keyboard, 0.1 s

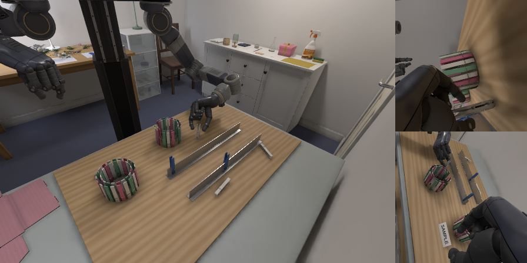R -368 224 423, 0 100 0, 100 0 6, 14, tips 15 26 124, 15 68 125, 7 44 74, -10 41 66, -21 39 59. L 19 411 554, -13 51 -85, 99 6 -12, 17, tips 16 -24 125, 16 -67 126, 7 -44 68, -10 -40 62, -22 -40 56. Base. Camera 473, 3 61 79, 100 -4 0

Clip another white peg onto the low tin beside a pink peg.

L> middle 0 0 2 ring 0 0 2 little 1 0 1
